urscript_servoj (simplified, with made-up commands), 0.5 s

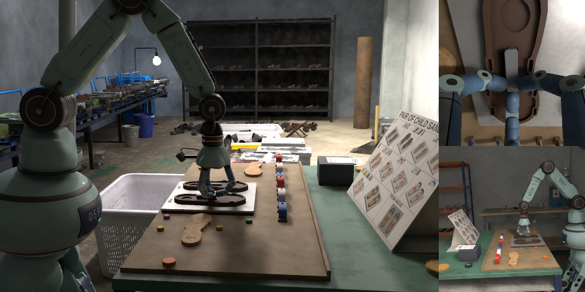R joints -6 30 117 -1 27 -54, 425 45 902, 0 0 -100, 48 88 0, 13, tips 0 -16 132, 13 8 133, -10 6 131. Torso joints 309. Base. Camera 593 -1130 1299, -12 97 -21, 99 12 -1
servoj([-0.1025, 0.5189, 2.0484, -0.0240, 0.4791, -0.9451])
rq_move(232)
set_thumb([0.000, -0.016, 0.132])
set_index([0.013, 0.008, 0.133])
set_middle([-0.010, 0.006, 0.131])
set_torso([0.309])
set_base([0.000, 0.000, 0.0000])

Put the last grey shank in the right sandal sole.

servoj([-0.0799, 0.4967, 2.1049, 0.0701, 0.3774, -1.0153])
rq_move(255)
set_thumb([0.000, -0.013, 0.130])
set_index([0.011, 0.004, 0.130])
set_middle([-0.010, 0.006, 0.132])
